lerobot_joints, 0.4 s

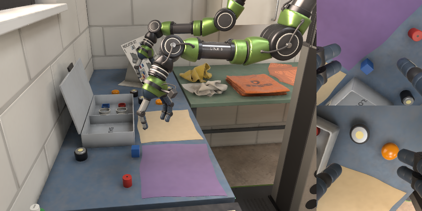R joints 17 23 65 34 -64 121, 639 -333 169, 0 0 -100, -83 -55 0, 68, tips 0 -43 145, 12 42 147, -12 42 147. L joints -1 17 77 -27 -63 -136, 629 257 192, 0 0 -100, 79 62 0, 68, tips 0 43 145, 12 -42 146, -12 -42 146. Torso joints 836. Base. Camera 677 1035 594, -7 -91 -41, -100 8 -1
{"right_j1.pos": 17.0, "right_j2.pos": 22.8, "right_j3.pos": 64.7, "right_j4.pos": 33.8, "right_j5.pos": -63.8, "right_j6.pos": 120.8, "right_grip.pos": 54, "right_thumb_x.pos": 0.0, "right_thumb_y.pos": -42.9, "right_thumb_z.pos": 145.3, "right_index_x.pos": 11.5, "right_index_y.pos": 42.0, "right_index_z.pos": 146.6, "right_middle_x.pos": -11.5, "right_middle_y.pos": 42.0, "right_middle_z.pos": 146.6, "left_j1.pos": -0.9, "left_j2.pos": 17.2, "left_j3.pos": 76.8, "left_j4.pos": -26.9, "left_j5.pos": -63.4, "left_j6.pos": -135.6, "left_grip.pos": 54, "left_thumb_x.pos": 0.0, "left_thumb_y.pos": 43.2, "left_thumb_z.pos": 145.1, "left_index_x.pos": 11.5, "left_index_y.pos": -42.1, "left_index_z.pos": 146.4, "left_middle_x.pos": -11.5, "left_middle_y.pos": -42.1, "left_middle_z.pos": 146.4, "t1.pos": 836.2, "forward.pos": 0.0, "left.pos": 0.0, "turn_left.pos": 0.0}

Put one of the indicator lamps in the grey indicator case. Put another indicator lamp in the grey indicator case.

{"right_j1.pos": 16.3, "right_j2.pos": 22.2, "right_j3.pos": 65.2, "right_j4.pos": 29.8, "right_j5.pos": -58.7, "right_j6.pos": 129.3, "right_grip.pos": 54, "right_thumb_x.pos": 0.0, "right_thumb_y.pos": -43.2, "right_thumb_z.pos": 145.3, "right_index_x.pos": 11.5, "right_index_y.pos": 42.4, "right_index_z.pos": 146.6, "right_middle_x.pos": -11.5, "right_middle_y.pos": 42.4, "right_middle_z.pos": 146.6, "left_j1.pos": -2.1, "left_j2.pos": 17.9, "left_j3.pos": 75.7, "left_j4.pos": -23.3, "left_j5.pos": -60.2, "left_j6.pos": -142.6, "left_grip.pos": 54, "left_thumb_x.pos": 0.0, "left_thumb_y.pos": 43.5, "left_thumb_z.pos": 145.1, "left_index_x.pos": 11.5, "left_index_y.pos": -42.7, "left_index_z.pos": 146.5, "left_middle_x.pos": -11.5, "left_middle_y.pos": -42.7, "left_middle_z.pos": 146.5, "t1.pos": 836.2, "forward.pos": 0.0, "left.pos": 0.0, "turn_left.pos": 0.0}
